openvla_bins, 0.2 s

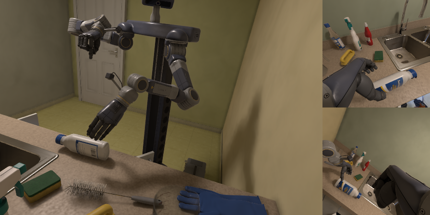R -320 -232 834, -10 99 -3, -11 -4 -99, 0, tips 21 44 80, 17 47 124, 6 44 75, -10 40 66, -22 39 60. L -249 81 719, -55 69 47, 28 -38 88, 73, tips 15 -2 125, 21 -90 126, 4 -91 125, -12 -91 122, -27 -89 109. Camera 1437, 12 -91 -39

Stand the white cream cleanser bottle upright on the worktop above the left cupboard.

107 115 145 128 128 128 0 128 128 128 128 128 128 128 128 128 128 128 128 128 128 128 113 125 132 119 137 103 195 128 128 128 128 128 128 128 128 128 128 128 128 128 128 128
